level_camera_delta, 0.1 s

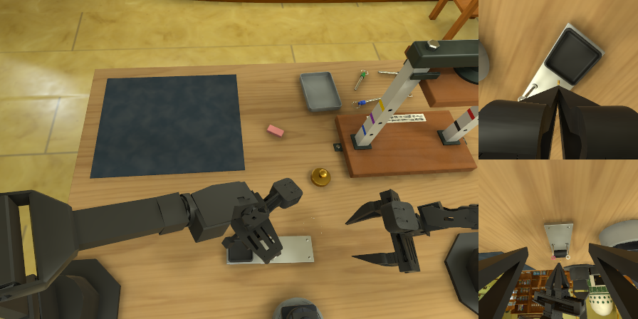R 258 618 149, -69 72 -1, 2 0 -100, 66. L 53 649 152, 17 98 -9, -54 17 83, 0. Camera 1472, 3 88 47, 100 -3 0

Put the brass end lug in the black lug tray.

R500500500500500500500 L492500500502502495500
